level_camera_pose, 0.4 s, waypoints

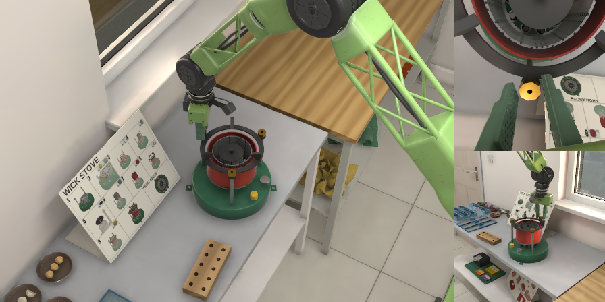R -61 1272 1176, 0 100 0, -16 0 -99, 30. Base. Camera 1445, 0 75 66, 100 0 0
R485818544500600500484500401030 B500500500

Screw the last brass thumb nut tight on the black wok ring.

R485818544500600500548500412029
